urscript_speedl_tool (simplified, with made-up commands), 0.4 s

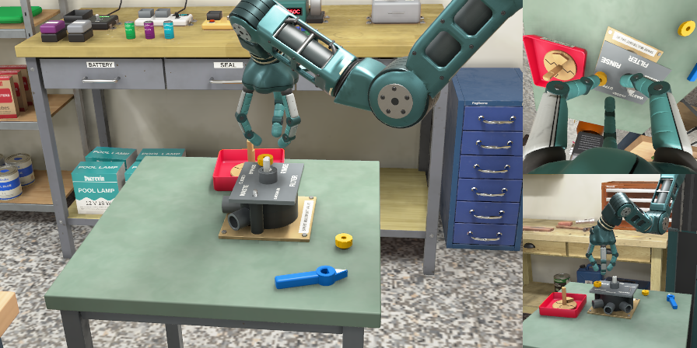R 0 478 1175, -1 100 0, -30 0 -95, 37, tips 0 -26 152, 23 13 153, -24 14 153. Base. Camera 1485, -2 43 90, 100 4 0

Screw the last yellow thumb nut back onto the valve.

speedl(in_tool([0.109, 0.081, -0.010, -0.01, 0.00, -0.65]), a=5)
rq_move(190)
set_thumb([0.000, -0.003, 0.002])
set_index([0.002, 0.001, 0.000])
set_middle([0.000, 0.000, 0.000])
set_base([0.000, 0.000, 0.000])
